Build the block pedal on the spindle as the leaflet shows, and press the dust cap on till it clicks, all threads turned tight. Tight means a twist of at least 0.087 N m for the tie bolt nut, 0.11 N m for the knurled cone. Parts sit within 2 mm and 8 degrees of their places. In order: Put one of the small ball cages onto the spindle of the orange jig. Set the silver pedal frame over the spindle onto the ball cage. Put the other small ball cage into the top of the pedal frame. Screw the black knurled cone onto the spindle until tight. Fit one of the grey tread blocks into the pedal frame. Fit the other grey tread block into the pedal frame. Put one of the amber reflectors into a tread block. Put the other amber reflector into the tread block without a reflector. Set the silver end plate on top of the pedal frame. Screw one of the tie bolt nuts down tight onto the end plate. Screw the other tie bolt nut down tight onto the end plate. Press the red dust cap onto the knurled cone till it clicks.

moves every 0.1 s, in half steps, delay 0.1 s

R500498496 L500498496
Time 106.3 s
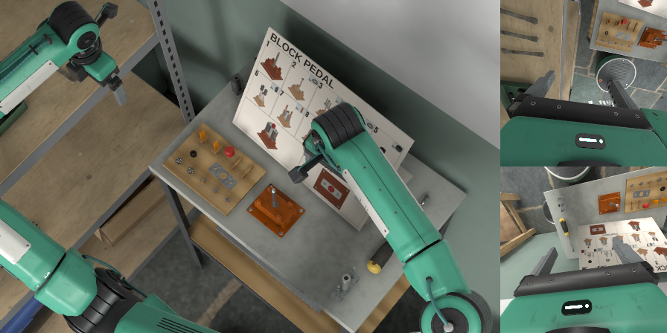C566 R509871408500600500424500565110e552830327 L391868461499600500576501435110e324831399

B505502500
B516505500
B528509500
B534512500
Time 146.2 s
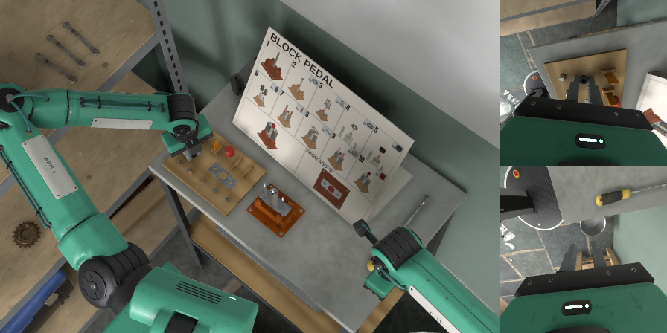C566 R534913366500600500565500576029e587841292 L426958462500600501587500549016e344863444

L501486498
L503470495
L515448486501496498500
L529430475500494500500e511478502
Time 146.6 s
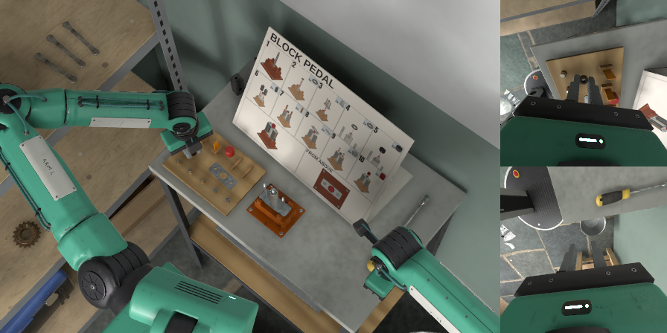C566 R534913366500600500565500576029e587841292 L427953461500600501587499549016e343863443

L549428462500490500500
L568436450500488500500
L576444443499488502500
L577450442497486501500
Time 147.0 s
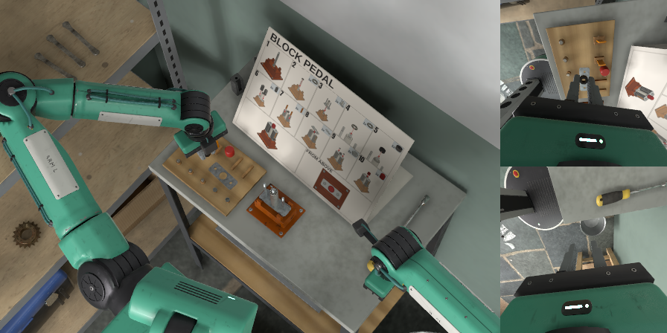C566 R534913366500600500565500576029e587841292 L439939453500600501583499556016e349853445

L578452440498486499500e585440519
L577450442501488498500
L578450440500488500500
L577454442498486499500
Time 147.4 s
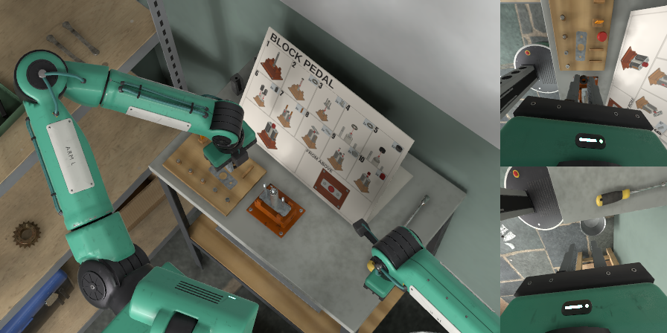C566 R534913366500600500565500576029e587841292 L455928440499600502577499564016e369838448

L574458444498486499500
L566462449498488499500e576464494
L554472458501492498500e563476496
L540482468501494498500
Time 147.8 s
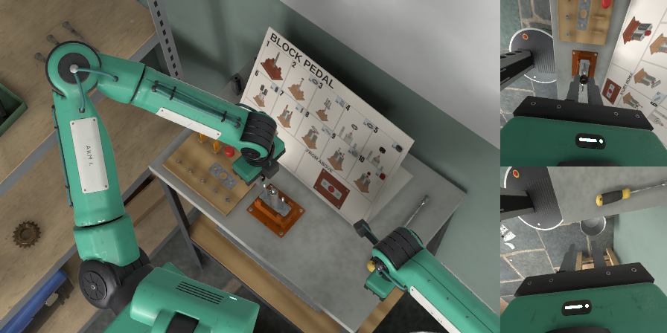C566 R534913366500600500565500576029e587841292 L471920429499600501571500571016e387827447

L524496480498496499500
L510508492
L501508498
hold
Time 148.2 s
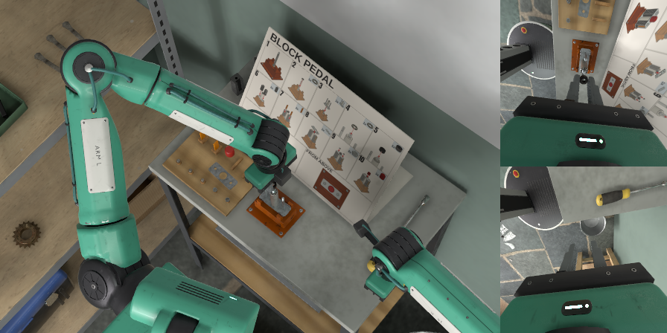C566 R534913366500600500565500576029e587841292 L476920425499600501569500572016e395824446

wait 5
L498500499
hold
hold
L498498499
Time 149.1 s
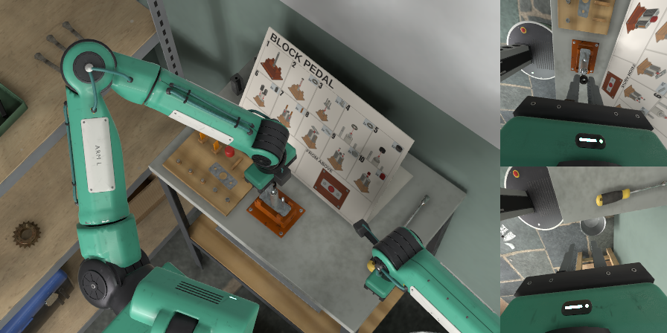C566 R534913366500600500565500576029e587841292 L476920426500600501569500572016e395825446

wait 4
L498508499
L498516499
L498522499
L498526499
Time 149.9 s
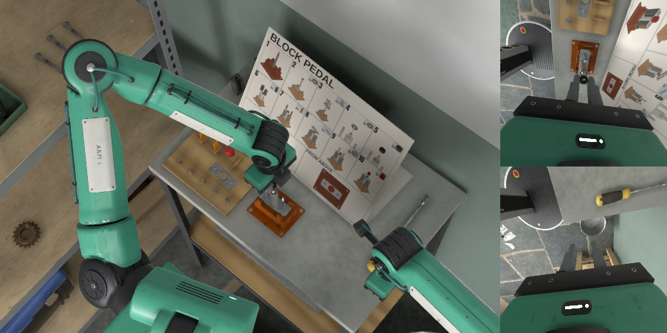C566 R534913366500600500565500576029e587841292 L475922426500600501569500572016e396825447

L498522499
L498516499
L498512499
L498514499
